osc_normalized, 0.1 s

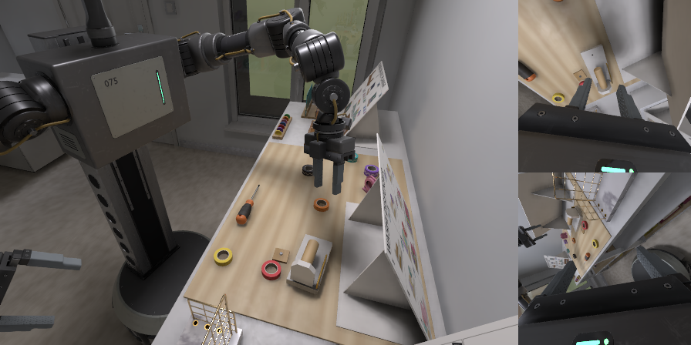R 378 -409 193, 42 65 -63, -17 -63 -76, 110. L 667 80 224, 18 -19 -96, 91 -34 23, 46. Base. Camera 825 -440 641, -45 67 -59, 84 55 -2

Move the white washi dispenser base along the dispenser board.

[0.000, 0.000, 0.000, 0.000, 0.000, 0.000, -1.00, -0.002, -0.074, -0.136, -0.058, 0.086, 0.184, 0.16, 0.000, 0.000, 0.000]
